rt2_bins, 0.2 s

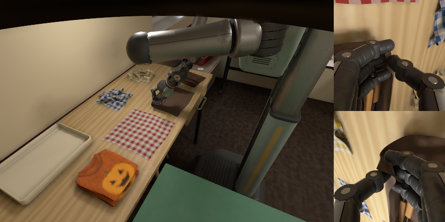R 494 -100 836, 58 -1 -82, -81 3 -58, 0, tips 0 -6 143, 23 3 145, 0 11 148, -23 4 145. L 500 110 838, 58 -1 -81, 81 -3 58, 0, tips 0 6 143, 23 -3 145, 0 -11 148, -23 -4 145. Base. Camera 92 842 1446, 32 -70 -64, -91 -42 1

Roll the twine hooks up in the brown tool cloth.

0 124 128 129 128 128 128 255 128 128 128 128 128 128 128 128 128 128 128 128 124 128 128 128 128 128 255 128 128 128 128 128 128 128 128 128 128 128 128 128 128 128
